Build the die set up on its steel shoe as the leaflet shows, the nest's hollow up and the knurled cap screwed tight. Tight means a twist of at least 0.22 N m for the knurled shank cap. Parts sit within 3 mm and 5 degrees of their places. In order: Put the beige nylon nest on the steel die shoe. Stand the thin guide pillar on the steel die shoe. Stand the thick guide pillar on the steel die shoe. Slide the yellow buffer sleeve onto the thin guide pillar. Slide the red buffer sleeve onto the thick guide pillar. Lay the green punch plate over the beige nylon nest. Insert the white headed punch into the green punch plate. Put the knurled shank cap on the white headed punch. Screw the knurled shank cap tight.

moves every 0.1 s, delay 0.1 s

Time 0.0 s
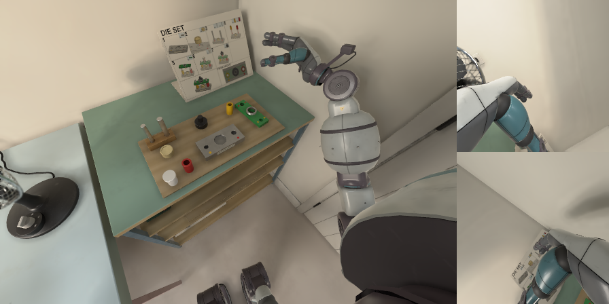C557 R534569395402501519519495598119t521486652i530630654m506630655e604642270 L379541301558490581581503442119t521513652i530370654m506370654e398637174

hold
R500496500e512492500 L500497500e498495497
R500488500e529477499 L500489500e494485491
R501479499501500500500e537463499 L501479499501500500500e492475489
R501473499e536457500 L501472498e491470490
R500470500e532456502 L500470499e490468493
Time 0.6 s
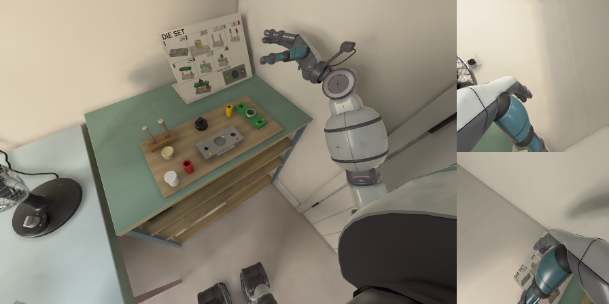C557 R533567397402501519519494598119t521486652i530630654m506630655e616635273 L378539303558489581581503442119t521513652i530370654m506370654e394634173

R500473500e524460501 L500474500500500501500e494471494
R500478500500500500500e519464498 L500478500e498474494
R500482500e517465497 L500481500e500475493
R500485500e518464496 L500484500e502475492
R500495500499500500500e518466494 L499493501499500499500e506479489
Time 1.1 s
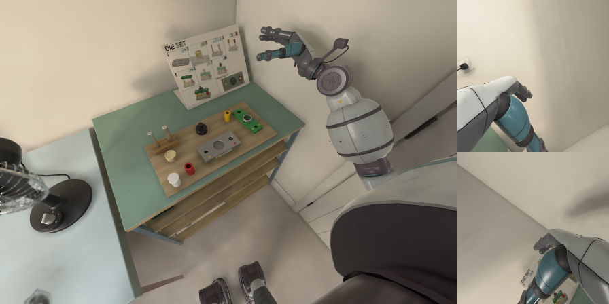C557 R531569402402501519519493598119t521486652i530630654m506630655e625628278 L376541308558489581581504442119t521513652i530370654m506370654e390633175

R500503500e514478495 L499502502e504488491
R501504501499500499500
R500503501
hold
hold
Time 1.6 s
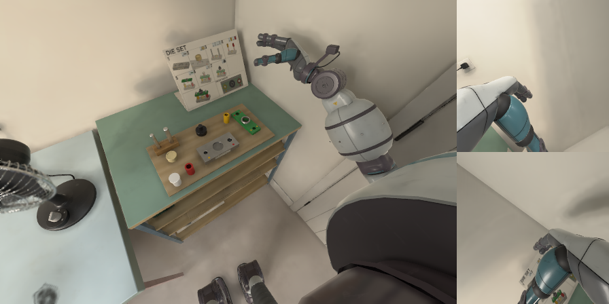C557 R530573404402502519519495598119t521486652i530630654m506630655e628626278 L375545311558490581581503442119t521513652i530370654m506370654e390634174

B498499500
B488493500
B475485500
B464479500
B462478500
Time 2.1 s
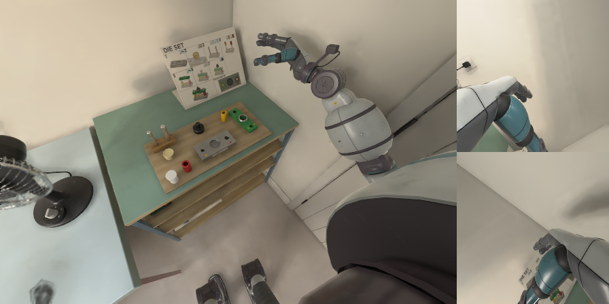C557 R530573404402502519519495598119t521486652i530630654m506630655e626626279 L375545311558490581581503442119t521513652i530370654m506370654e389634175

B469482500
B484491500
hold
hold
hold
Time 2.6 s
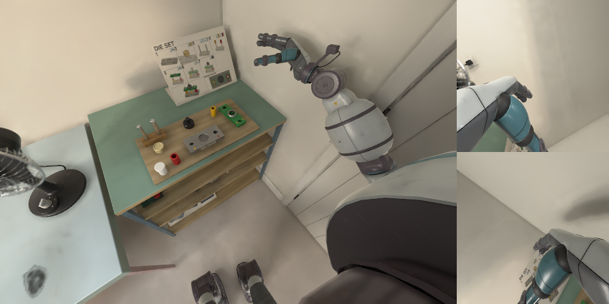C557 R530573404402502519519495598119t521486652i530630654m506630655e629626278 L375545310558490581582503442119t521514652i530370654m506370654e391634173

hold
hold
hold
hold
hold
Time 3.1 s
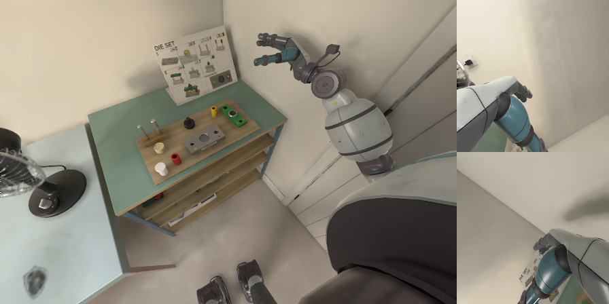C557 R530573404402502519519495598119t521486652i530630654m506630655e628626278 L375545310558490581581503442119t521514652i530370654m506370654e390634174

hold
L508501503500502503500t500499500i500501500m500501500
L515502507500505507500t500496501i500504501m500504500
L520504511500507510500t500493501i500507501m500508500
L522507513500508512500t500491501i500509501m500510500
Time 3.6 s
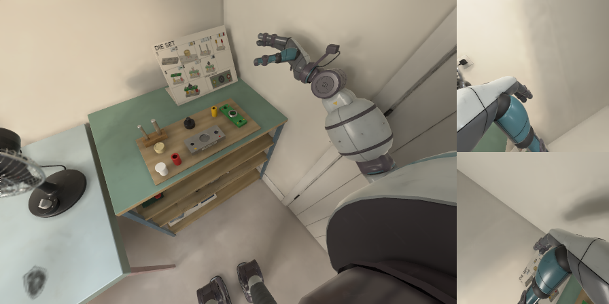C557 R530573404402502519519495598119t521486652i530630654m506630655e628626278 L381546313564495577577510437115t522509653i530375655m506374654e387631173

L524510515501509513500t500490500i500510500m500510500
L526511516501510514500t500490500i500509500m500510500
L527513517500511515500t500490500i500509500m500510500
L526514517500511515500t500494500i500509500m500510500e483488511
L524516517500511515500t500495500i500504500m500505500e486492515
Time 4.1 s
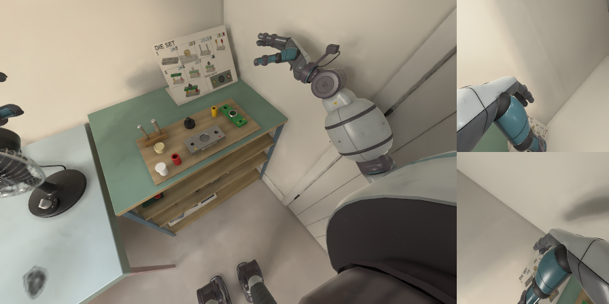C557 R530573404402502519519495598119t521486652i530630654m506630655e628626278 L395553321576513564559529425083t522494653i530391655m506391654e378625176

L523518518500511515500t500495500i500503500m500504500e487493517
L523520518500511515500m500501500e487493518
L522521518500510515500t500485500i500509500m500505500
L520522518500510515500t500499500i500501500m500501500
L519523517500511515500
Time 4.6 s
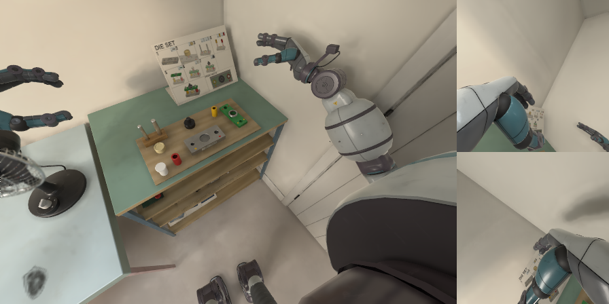C557 R530573404402502519519495598119t521486652i530630654m506630655e628626278 L408564330580534549533543416066t522483653i530398655m506396654e372621186

L518524517500511515500
L518524517501510515500
L516525517501510516500
L515527517500511516500
L514527517500511515500
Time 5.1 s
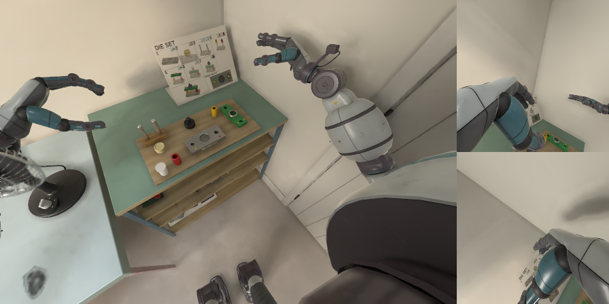C557 R530573404402502519519495598119t521486652i530630654m506630655e628626278 L417579338576556534502549413074t522489653i530395655m506395654e369620200

L513528516500510515500
L512529516500510515500
L511529515500510515500
L510529515500510515500
L509530514500510516500
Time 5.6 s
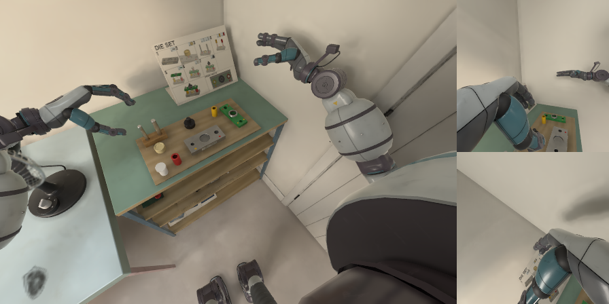C557 R530573404402502519519495598119t521486652i530630654m506630655e628626278 L423596346563575521473546416074t522489653i530395655m506395654e368618213

L508531514500510516500
L507531514500510515500
L506531513501510515500
L505532512501510515500
L504532512500510516500
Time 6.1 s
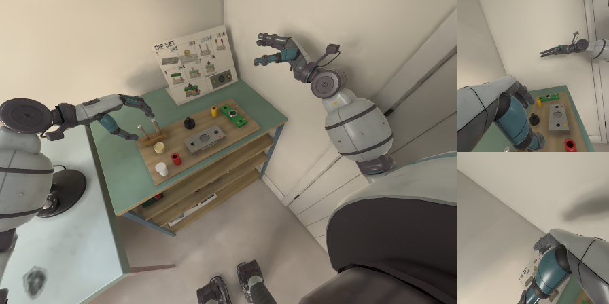C557 R530573404402502519519495598119t521486652i530630654m506630655e628626278 L427615353540591511443534425074t522489653i530395655m506395654e369616226

L502533511500511516500
L501532510500511515500
L500533510500510515500
L499533509501510515500
L498533507501510515500
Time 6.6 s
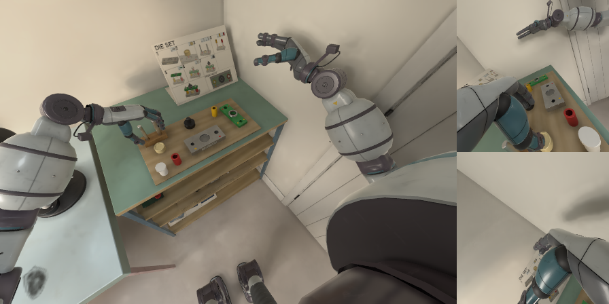C557 R530573404402502519519495598119t521486652i530630654m506630655e628626278 L426632358517598506424517438074t522489653i530395655m506395654e370614236

L497530506501509514500
L496525505500508512500
L496521504500506510500
L496516503500505508500
L498509501500503505500
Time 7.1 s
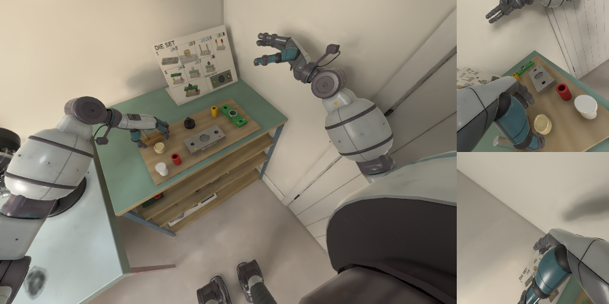C557 R530573404402502519519495598119t521486652i530630654m506630655e628626278 L423645361498600506414501449074t522489653i530395655m506395654e371612241

hold
L500500500
hold
L500501500t500498500i500501500m500502500
L501504500t500495500i500504500m500505500
L502507500
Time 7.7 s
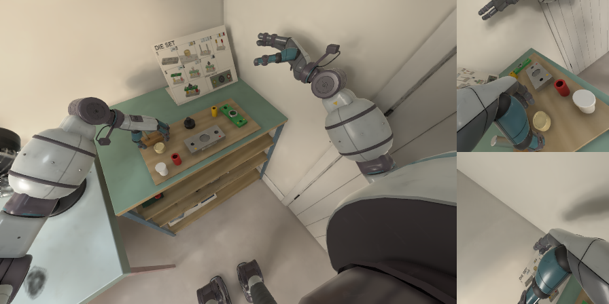C557 R530573404402502519519495598119t521486652i530630654m506630655e628626278 L423647361496600506414500450070t522487653i530396655m506397654e372613242

L502511500t500496500i500504500m500505500
L503514500t500496500i500504500m500505500
L502515500t500496500i500505500m500505500
L501513500t500496500i500505500m500505500
L500510500t499496500i500506500m500505500
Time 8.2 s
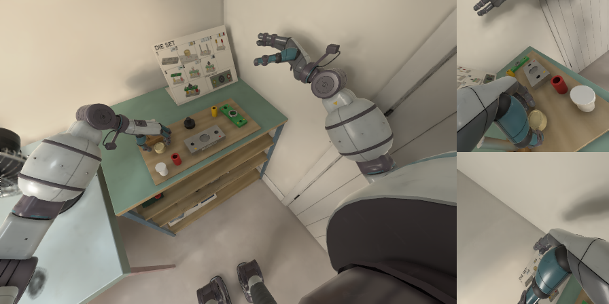C557 R530573404402502519519495598119t521486652i530630654m506630655e628626278 L424653361496600506414500450056t522481653i530403655m506405654e373615241

L500507500t499496500i500506500m500505500
L500503500t500496500i500506500m500505500
Lt500496500i500506500m500505500
Lt500496500i500506500m500505500
Lt500496500i500507500m500505500
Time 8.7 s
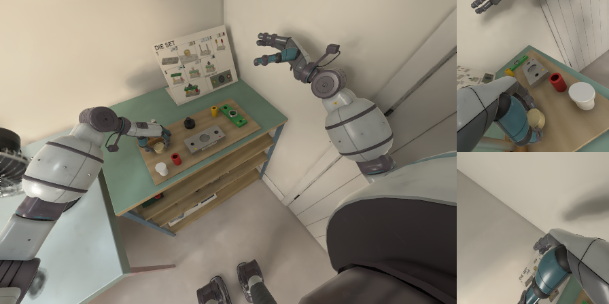C557 R530573404402502519519495598119t521486652i530630654m506630655e628626278 L424655361496600506414500450042t521475653i530412655m506413654e374615240

Lt500501500i500501500m500505500
Lt500496500i500504499m500501500
Lt501489498i500507498m500501499
L500496500t501483497i500510498m500502499
L502490500m500503499
L510484503500501500500t501484497i500512497m500506498
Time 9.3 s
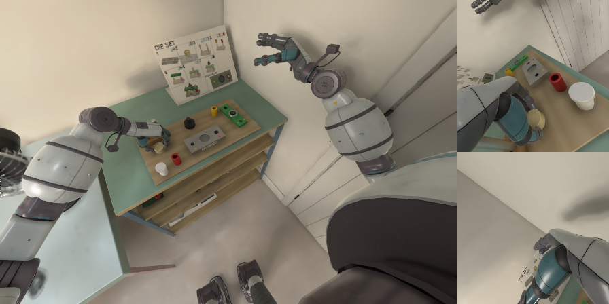C557 R530573404402502519519495598119t521486652i530630654m506630655e628626278 L424653361496600506414500450039t521474653i530414655m506415655e373615241

L521481505500503500500
L535482509500504500500t502484497
L545485511500504500500t502483497
L551489512500505500500
L552491513500505500500i499512497
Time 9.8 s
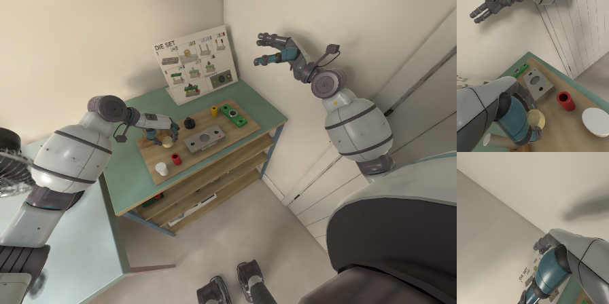C557 R530573404402502519519495598119t521486652i530630654m506630655e628626278 L440645365496600506411500455039t521474653i530415655m506416654e380615252

L552494513500504499500t502482496
L551496512500504499500
L549500511500505500500
L544504510501505500500
L532507508
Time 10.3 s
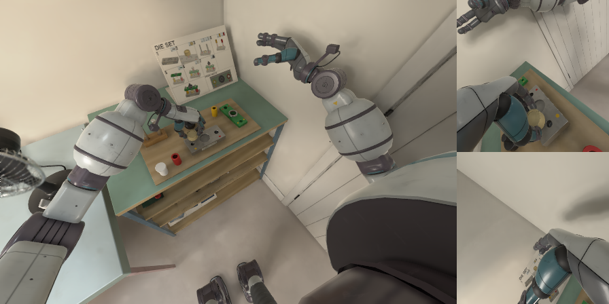C557 R530573404402502519519495598119t521486652i530630654m506630655e628626278 L468644371497600506407499463039t521474653i530415655m506416654e393617266

L519509505500502500500
L508506502500501500500
hold
hold
hold
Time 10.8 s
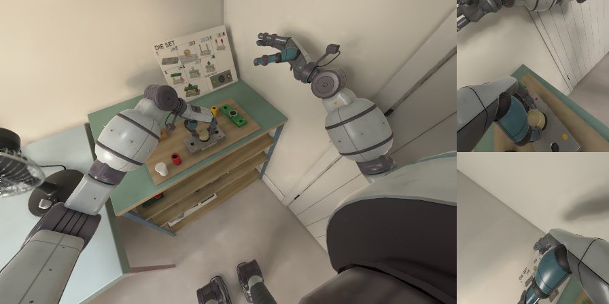C557 R530573404402502519519495598119t521486652i530630654m506630655e628626278 L475646373497600506406500465039t521474653i530415655m506416654e397618269

L501501498504500500500
L502502497508500501500
L502503497508500502500
L502503498505500502500
L501505499503500501500
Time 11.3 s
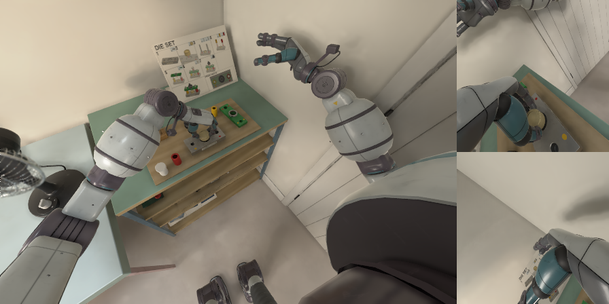C557 R530573404402502519519495598119t521486652i530630654m506630655e628626278 L476647372495599516406501465039t521474653i530415655m506416654e396620265

L500505500
L500503499500500500500
L500501498498500499500
L500502499495500498500
L499503502493500498500
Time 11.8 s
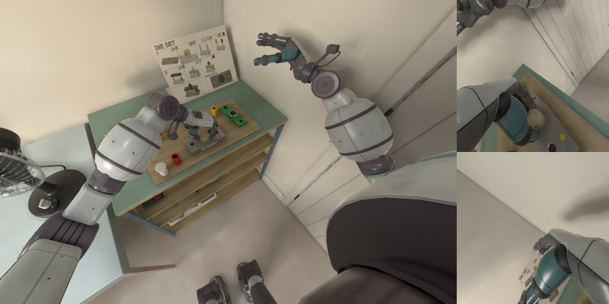C557 R530573404402502519519495598119t521486652i530630654m506630655e628626278 L476649372496599514406501465038t521474653i530415655m506416654e396621264

L499504503494500498500
L500505502496500498500
L500503501498500499500
hold
L500501500
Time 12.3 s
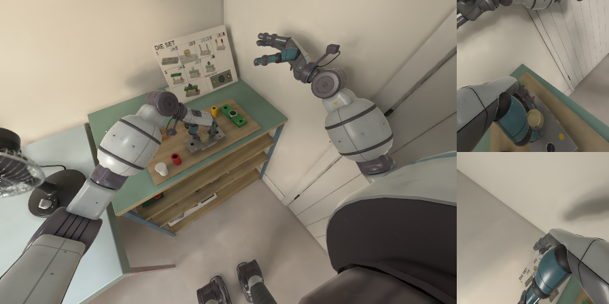C557 R530573404402502519519495598119t521486652i530630654m506630655e628626278 L476651372499600508406501465039t521474653i530415655m506416654e397620267

hold
Lt502487498i500509498m500504499
L500500500t501495500i500503500m500501500
L500499500t500501500i500499500m500499500
hold
Li500499500m500499500
Lt500501500i500499500m500499500
Lt500503500i500497500m500497500
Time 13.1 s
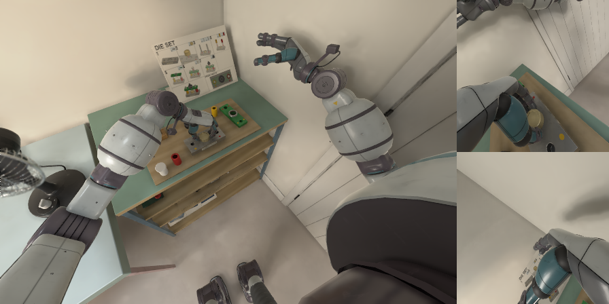C557 R530573404402502519519495598119t521486652i530630654m506630655e628626278 L476650372499600508406501465044t521477653i530412655m506413655e397620266

Lt500506500i500492500m500492500
Lt500506500i500491500m500491500
Lt501503500m500493500
Lt501500500
L500496500t500493500i500507500m500506500
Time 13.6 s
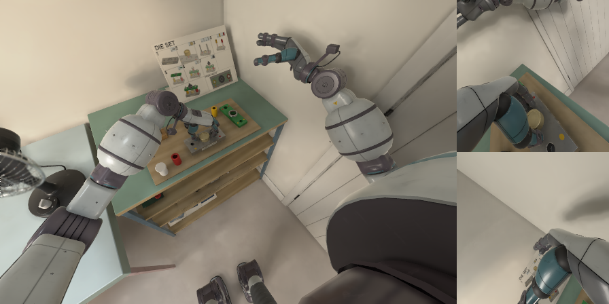C557 R530573404402502519519495598119t521486652i530630654m506630655e628626278 L476650372499600508406501465058t521481653i530403655m505404655e397620266

L500489500t500489500i500511500m500510500
L496482500500499500500t500498500i500502500m500501500
L489477499502497501500t500494499i500503499m500501499
L477475499504495502500t500500499i500504500m500502500
L466475498505494502500t500496500i500505500m500505500
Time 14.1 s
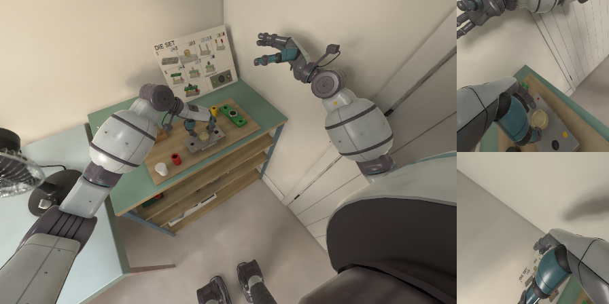C557 R530573404402502519519495598119t521486652i530630654m506630655e628626278 L471641372497599511408501461041t521473653i530412655m506410654e393617266

L458477498505493503500t500497501m500504500
L455480498505492503500m500503500
L454482498506493503500t500499500i500502499m500501500
L454485498505493503500t500499500i500501500
L454486498505492504500
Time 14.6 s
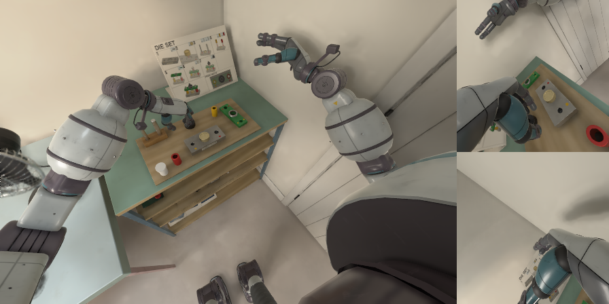C557 R530573404402502519519495598119t521486652i530630654m506630655e628626278 L444629372489597520414501448034t522470653i530416655m506415654e380613256

L453488498505492504500i500499500
L452490498505493504500
L452491498505493504500
L454494498505493505500
L456497498504493505500
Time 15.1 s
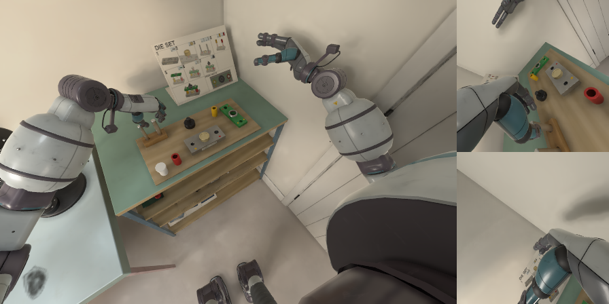C557 R530573404402502519519495598119t521486652i530630654m506630655e628626278 L421625371480594527422501438034t522469653i530415654m506415654e369608244

L465501499503495504500
L476505500503496502500
L487506500
L495503499501499501500
L500500500
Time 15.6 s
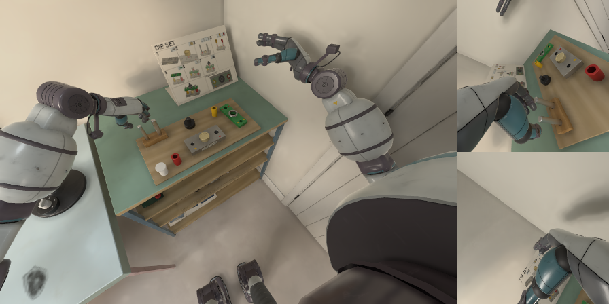C557 R530573404402502519519495598119t521486652i530630654m506630655e628626278 L409626371474592529425500433034t522469653i530415654m506415654e366608238

hold
hold
L500507500t500496500i500503500m500503500
L500515500t500494500i500504500m500505500
L500522500i500504500m500505500
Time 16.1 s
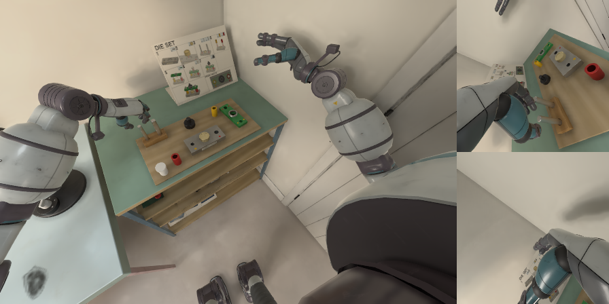C557 R530573404402502519519495598119t521486652i530630654m506630655e628626278 L409629371474592529425500433029t522466653i530417654m506417654e367609238

L499522500t500495500i500504500m500505500
L500519500t500495500i500504500m500505500
L500513500t500495500i500504500m500505500
L500507500t499495500i500505500m500505500
Lt499495500i500505500m500505500
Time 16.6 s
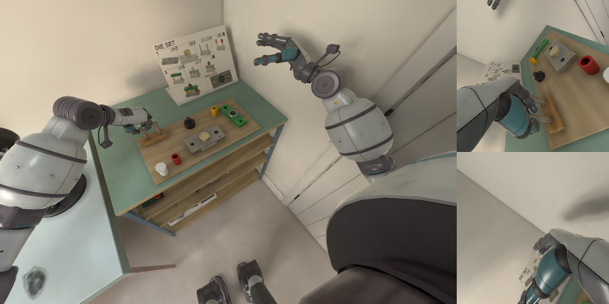C557 R530573404402502519519495598119t521486652i530630654m506630655e628626278 L409638371474592529425500433014t522459654i530424655m506425654e368612236

Lt500495500i500505500m500505500
Lt500500499i499500500m500505500
Lm500505500
Lm500505500
Lt501495499i501504499m500500499
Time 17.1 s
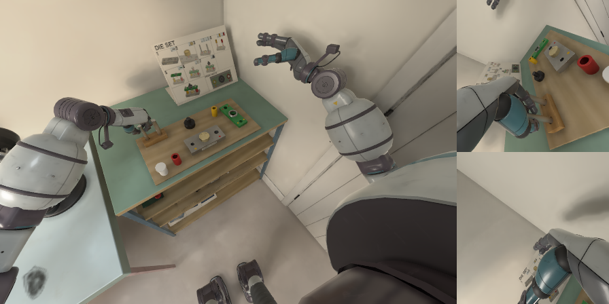C557 R530573404402502519519495598119t521486652i530630654m506630655e628626278 L409638371474592529425500433009t521458653i529425655m506433655e368612235

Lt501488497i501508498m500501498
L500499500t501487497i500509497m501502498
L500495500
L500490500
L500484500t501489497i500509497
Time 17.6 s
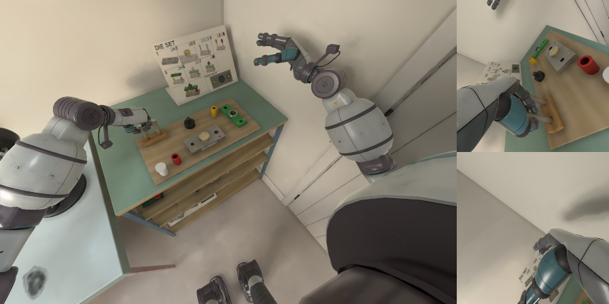C557 R530573404402502519519495598119t521486652i530630654m506630655e628626278 L409635371474592529426500433006t521455653i530426655m506433654e368611236

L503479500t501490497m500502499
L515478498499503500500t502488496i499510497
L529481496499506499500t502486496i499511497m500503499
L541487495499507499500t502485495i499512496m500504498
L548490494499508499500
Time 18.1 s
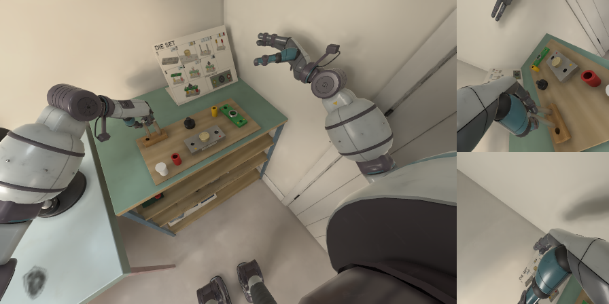C557 R530573404402502519519495598119t521486652i530630654m506630655e628626278 L423626369478593530420500440005t521454653i530426655m506433654e369609241

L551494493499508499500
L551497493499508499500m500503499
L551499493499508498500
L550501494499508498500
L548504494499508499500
